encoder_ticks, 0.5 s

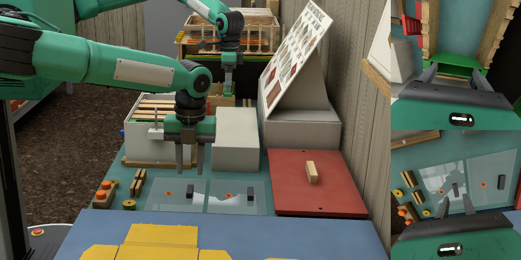R joints 108 61 -121 104 -85 73 -50, 557 -379 851, -1 1 -100, 100 -1 -1, 34. L joints 104 38 -114 93 -80 74 -128, 631 213 872, 0 0 -100, 0 100 0, 88. Torso joints 552. Base. Camera 652 -1400 1344, -8 93 -36, 100 8 0
3280,2745,667,3236,1085,2881,1484,34,3228,2478,748,3109,1137,2889,592,88,552,0,0,2048

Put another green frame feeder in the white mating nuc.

3280,2745,667,3236,1085,2881,1484,34,3224,2481,748,3112,1130,2882,595,105,553,0,0,2048
